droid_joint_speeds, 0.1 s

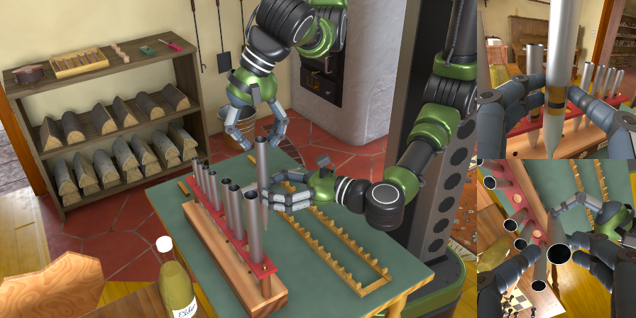R joints -49 45 73 -31 -96 -130, 541 229 347, -6 1 -100, -98 19 6, 33, tips 0 -26 145, 12 24 147, -12 24 146. L joints 30 -10 89 91 -89 -12, 533 232 223, 94 -33 2, -33 -94 0, 20, tips 0 19 144, 12 -18 146, -12 -18 146. Torso joints 629. Base. Camera 781 863 767, -24 -79 -56, -93 35 -8

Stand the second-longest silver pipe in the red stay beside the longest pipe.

[0.01, -0.02, 0.02, 0.00, 0.03, 0.01, 0.80, 0.000, 0.020, 0.000, 0.000, -0.032, -0.005, 0.000, -0.026, 0.000, -0.01, 0.00, 0.01, 0.00, 0.01, 0.01, 0.96, 0.000, 0.000, 0.000, 0.000, 0.000, 0.000, 0.000, 0.000, 0.000, 0.000, 0.000, 0.000, 0.00]
